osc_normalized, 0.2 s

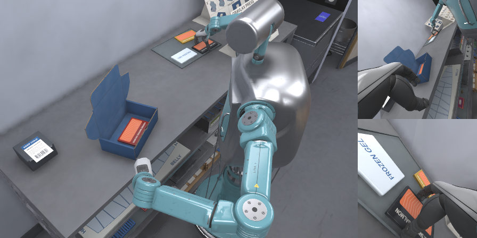R 267 -705 21, -13 -16 -98, 78 -63 0, 86, tips 14 -6 124, 21 94 126, 4 95 125. L 407 353 164, 11 -23 -97, -35 90 -25, 45, tips 15 -16 125, 21 -77 125, 5 -77 125. Base. Camera 243 881 1040, 7 -68 -73, -99 -12 2

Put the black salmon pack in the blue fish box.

[0.000, 0.001, 0.025, 0.000, 0.000, 0.000, -0.46, -0.001, 0.010, -0.002, 0.000, 0.000, 0.000, 0.000, -0.013, -0.001, 0.000, 0.000, 0.000, 0.000, 0.000, 0.000, 0.06, 0.000, 0.000, 0.000, 0.000, 0.000, 0.000, 0.000, 0.000, 0.000, 0.000, 0.000, 0.000]
